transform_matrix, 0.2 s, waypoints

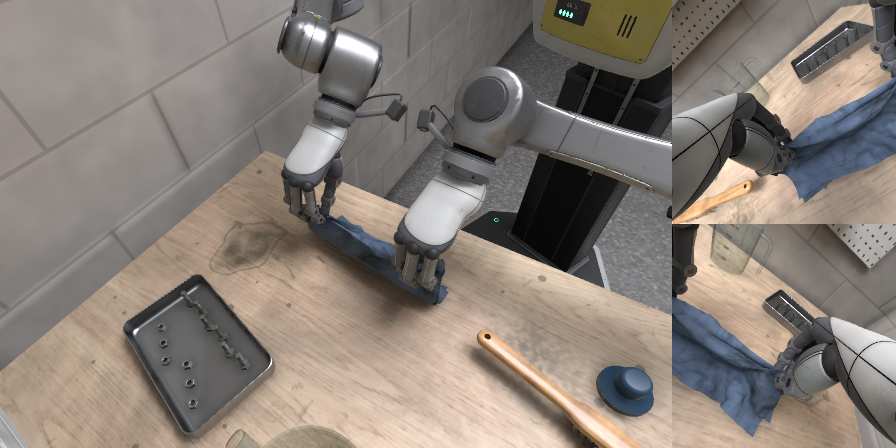R 722 -23 981, 5 1 -100, 96 27 5, 0, tips 18 46 132, 25 61 135, 6 61 134, -11 58 131. L 671 156 982, 5 2 -100, -96 -27 -5, 0, tips 18 -46 132, 24 -61 135, 6 -60 134, -12 -57 131. Camera 908 390 1450, -30 -60 -74, -83 54 -10
right matrix: -0.272 0.961 0.053 0.722 0.962 0.271 0.013 -0.023 -0.002 0.055 -0.998 0.981; gripper: 0.000; thumb: 0.018 0.046 0.132; index: 0.025 0.061 0.135; middle: 0.006 0.061 0.134; ring: -0.011 0.058 0.131
left matrix: 0.274 -0.961 0.049 0.671 -0.962 -0.273 0.022 0.156 -0.008 -0.053 -0.999 0.982; gripper: 0.000; thumb: 0.018 -0.046 0.132; index: 0.024 -0.061 0.135; middle: 0.006 -0.060 0.134; ring: -0.012 -0.057 0.131

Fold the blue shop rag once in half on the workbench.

right matrix: -0.292 0.955 0.054 0.756 0.956 0.292 0.012 -0.014 -0.004 0.055 -0.998 0.959; thumb: 0.018 0.053 0.129; index: 0.024 0.057 0.132; middle: 0.006 0.060 0.134; ring: -0.011 0.060 0.131
left matrix: 0.275 -0.960 0.056 0.705 -0.962 -0.274 0.020 0.167 -0.004 -0.060 -0.998 0.960; thumb: 0.018 -0.054 0.130; index: 0.024 -0.056 0.133; middle: 0.006 -0.058 0.133; ring: -0.011 -0.058 0.131
